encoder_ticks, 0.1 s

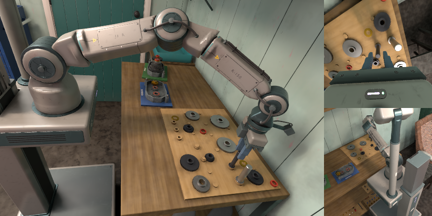R joints 2 66 -43 60 42 68 -20, 686 -237 884, 0 1 -100, -36 -93 -1, 30. Torso joints 536. Base. Camera 262 -574 1341, 24 77 -59, 97 -19 15
2070,2800,1564,2732,2530,2820,1819,30,536,0,0,2048

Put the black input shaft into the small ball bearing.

2070,2810,1571,2736,2533,2804,1818,30,536,0,0,2048
